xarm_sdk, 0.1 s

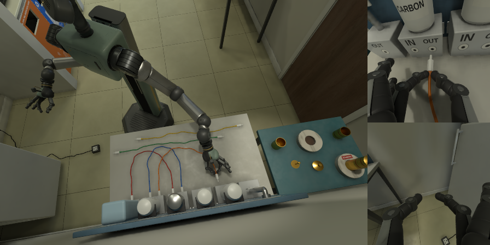R 438 -317 123, 88 32 -35, 34 -94 -1, 26, tips 0 -23 145, 23 102 129, 0 21 147, -23 103 129. L 316 835 51, 52 58 -62, 58 -78 -25, 2, tips 0 13 145, 23 -77 145, 0 -7 147, -23 -77 146. Base. Camera 515 786 1138, -34 -21 -92, -43 90 -5
right.set_servo_cartesian([437.9, -316.6, 123.1, -178.7, -69.4, 18.8])
right.set_gripper_position(177)
right.move_thumb(0.0, -22.9, 145.0)
right.move_index(23.0, 102.4, 129.1)
right.move_middle(0.0, 21.1, 146.7)
right.move_ring(-23.0, 102.8, 128.8)
left.set_servo_cartesian([315.7, 834.9, 50.9, -158.2, -48.0, 19.9])
left.set_gripper_position(15)
left.move_thumb(0.0, 13.4, 145.5)
left.move_index(23.0, -77.1, 145.2)
left.move_middle(0.0, -6.5, 146.6)
left.move_ring(-23.0, -76.9, 145.8)
base.move(0.0, 0.0, 0.0)

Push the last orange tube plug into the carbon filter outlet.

right.set_servo_cartesian([437.8, -316.4, 123.0, -178.5, -69.5, 18.5])
right.set_gripper_position(180)
right.move_thumb(0.0, -22.5, 145.0)
right.move_index(23.0, 102.4, 129.0)
right.move_middle(0.0, 20.6, 147.0)
right.move_ring(-23.0, 102.6, 129.3)
left.set_servo_cartesian([323.7, 840.4, 50.6, -158.6, -46.9, 19.2])
left.set_gripper_position(0)
left.move_thumb(0.0, 2.1, 140.5)
left.move_index(23.0, -77.6, 145.5)
left.move_middle(0.0, 8.5, 139.5)
left.move_ring(-23.0, -76.8, 145.8)
base.move(0.1, 0.0, 0.0)
